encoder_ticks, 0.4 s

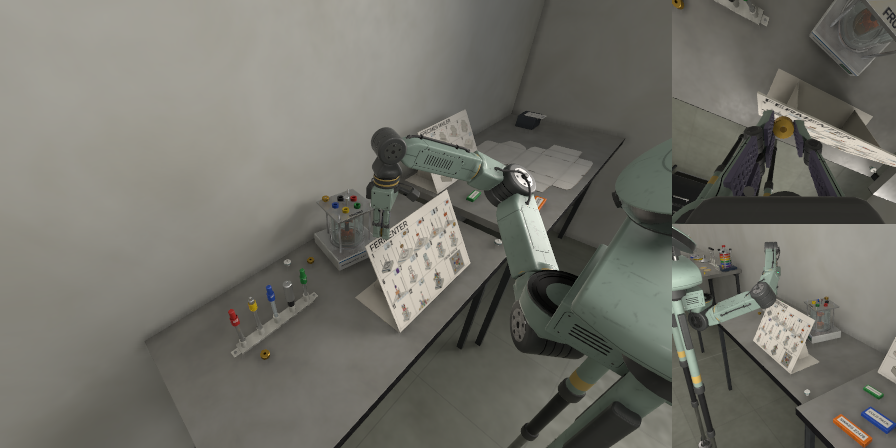R joints 52 110 -63 101 117 -111 33, 654 27 310, 0 1 -100, 44 -90 -1, 24. Torso joints 614. Base. Camera 218 563 862, 61 -51 -61, -67 -74 -4
2636,3304,1332,3192,3380,788,2421,24,614,0,0,2048

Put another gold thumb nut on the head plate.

2616,3314,1270,3015,3310,772,2036,11,614,0,0,2048
